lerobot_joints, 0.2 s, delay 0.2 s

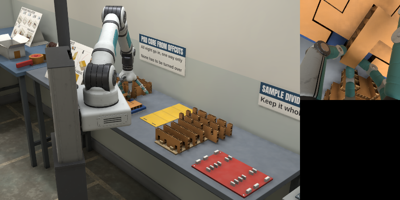R joints -67 53 83 3 45 -28, 293 570 65, -4 0 -100, -6 100 0, 32, tips 0 -24 147, 110 -36 132, 15 20 147, -14 19 147, -107 -34 134. Torso joints 752. Base. Camera -148 -1513 976, 24 88 -41, 96 -27 0
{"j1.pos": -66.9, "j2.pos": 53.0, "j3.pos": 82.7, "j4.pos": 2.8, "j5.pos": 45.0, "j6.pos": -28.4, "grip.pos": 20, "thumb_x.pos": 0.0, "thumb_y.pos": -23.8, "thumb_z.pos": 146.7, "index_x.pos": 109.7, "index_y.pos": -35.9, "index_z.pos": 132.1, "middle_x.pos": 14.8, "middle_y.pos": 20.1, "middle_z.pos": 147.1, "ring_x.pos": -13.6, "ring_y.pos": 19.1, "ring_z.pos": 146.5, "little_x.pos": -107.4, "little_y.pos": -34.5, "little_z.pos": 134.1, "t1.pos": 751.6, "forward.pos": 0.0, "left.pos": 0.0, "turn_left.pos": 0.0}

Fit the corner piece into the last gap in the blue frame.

{"j1.pos": -66.7, "j2.pos": 54.6, "j3.pos": 82.2, "j4.pos": 3.6, "j5.pos": 44.0, "j6.pos": -28.7, "grip.pos": 19, "thumb_x.pos": 0.0, "thumb_y.pos": -22.3, "thumb_z.pos": 146.2, "index_x.pos": 109.6, "index_y.pos": -35.9, "index_z.pos": 132.3, "middle_x.pos": 14.3, "middle_y.pos": 18.6, "middle_z.pos": 146.6, "ring_x.pos": -12.9, "ring_y.pos": 19.2, "ring_z.pos": 146.4, "little_x.pos": -107.4, "little_y.pos": -34.4, "little_z.pos": 134.2, "t1.pos": 751.6, "forward.pos": 0.1, "left.pos": -0.1, "turn_left.pos": 0.0}
